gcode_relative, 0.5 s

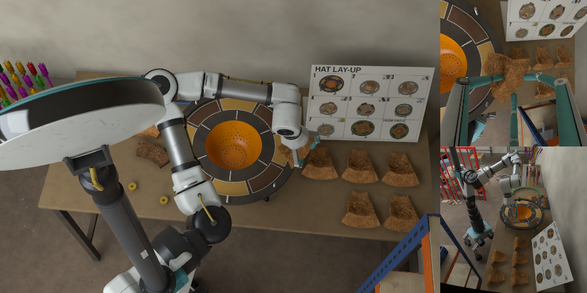R 83 -637 227, -5 -31 -95, -98 -14 10, 53, tips 0 -33 199, 27 17 199, -27 17 199. Base. Camera -358 68 1748, 37 -30 -88, -67 -75 -2

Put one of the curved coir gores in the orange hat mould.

G91 G1 X108.4 Y32.4 Z-21.9 A9.7 B15.5 C23.3 S37.2
M100 (thumb) 0.0 1.0 -0.2
